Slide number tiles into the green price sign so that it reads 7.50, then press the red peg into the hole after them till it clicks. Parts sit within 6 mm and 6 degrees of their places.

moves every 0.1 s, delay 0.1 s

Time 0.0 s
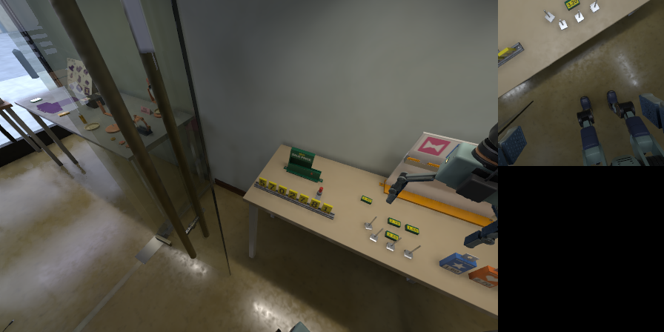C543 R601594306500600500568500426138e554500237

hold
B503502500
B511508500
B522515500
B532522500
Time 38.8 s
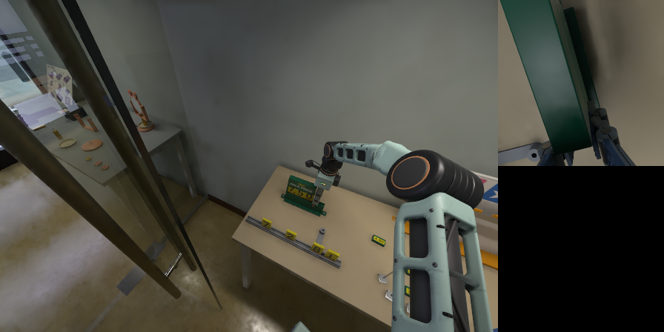C543 R579671378500600500551500586016e576558303

hold
hold
R500498500500500500516
hold
hold
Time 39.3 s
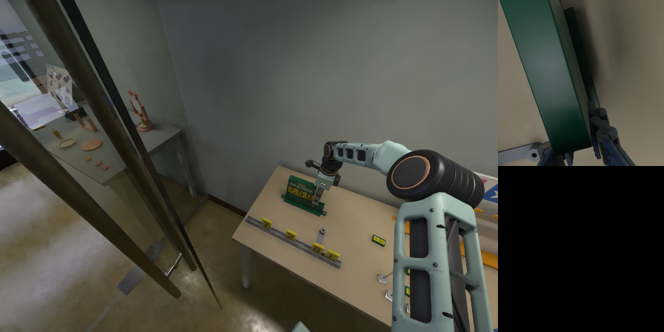C543 R579671378500600500551500586019e576557302

hold
hold
hold
R502495499500500500513
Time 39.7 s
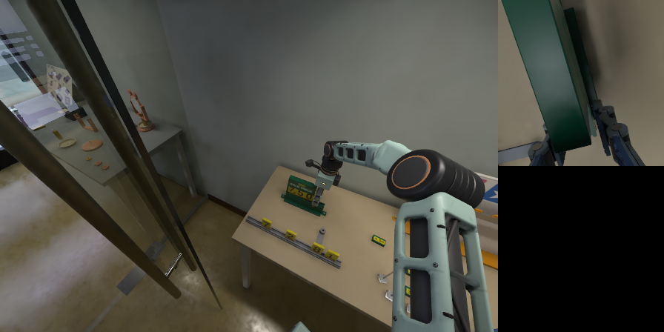C543 R579671378500600500551500586032e576557303

R505484497
R508473491500500500540
R511467481500500500539
R512466473
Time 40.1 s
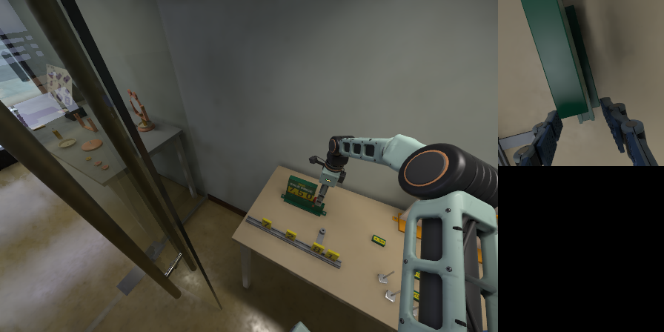C543 R581663375500600500551500586062e577552300

R512469468
R510476471
R508483479
R505490487
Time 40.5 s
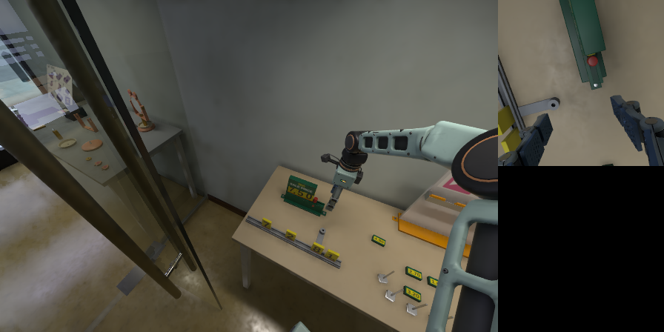C543 R586650362501600501551499586081e580535287

hold
hold
hold
hold
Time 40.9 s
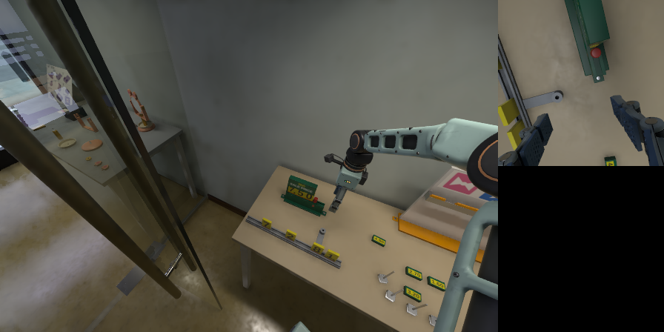C543 R587649360500600500551500586081e580534285

hold
hold
hold
hold
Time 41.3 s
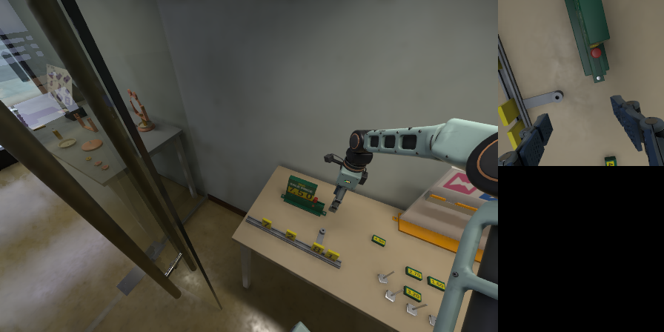C543 R587649360500600500551500586081e580534286

hold
hold
hold
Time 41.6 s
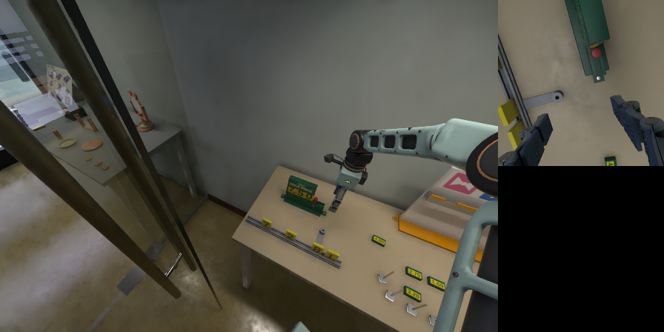C543 R587649360500600500551500586081e580534286

hold
hold
hold
hold
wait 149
done
